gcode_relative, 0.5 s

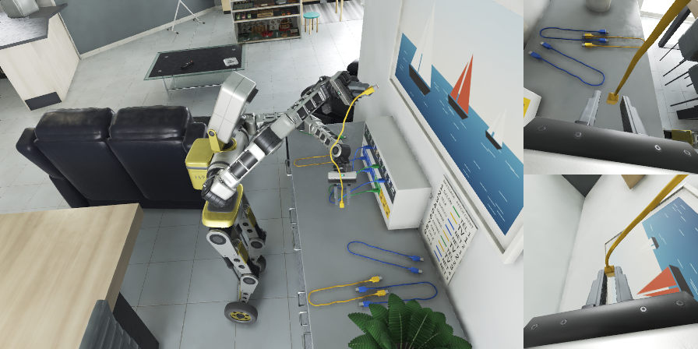R 573 -113 1592, 58 -74 34, 53 2 -85, 15. L 532 -115 1090, 5 -72 -69, -100 -3 -5, 35. Base. Camera 451 -1068 2114, -18 72 -67, 98 15 -10

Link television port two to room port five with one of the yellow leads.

T1 G91 G1 X0.0 Y0.0 Z0.0 A0.0 B0.0 C0.0 S0.0
T2 G91 G1 X-1.3 Y12.9 Z3.3 A3.8 B-3.0 C-2.8 S0.0
